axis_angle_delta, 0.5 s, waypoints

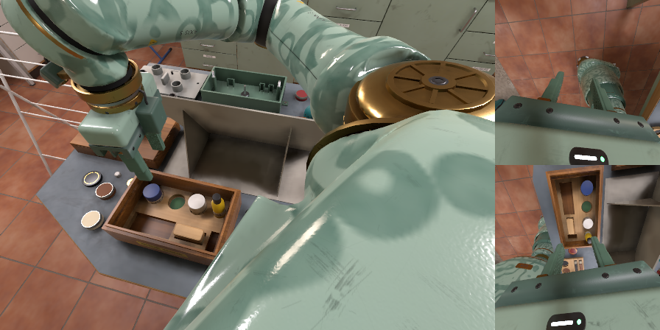R 356 -171 273, 0 0 -100, 44 -90 0, 51. L 317 296 115, -2 0 -100, 1 -100 -1, 51. Base. Head -57 54. Camera 101 -61 576, 31 -49 -81, -84 -54 0

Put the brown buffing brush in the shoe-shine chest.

right position: -1.1 -7.4 4.1; rotation: -0.02 -0.94 0.35 0.1; gripper: 5.4
left position: 0.0 0.0 0.0
base: 0.0 0.0 0.0
head: 0.1 0.0
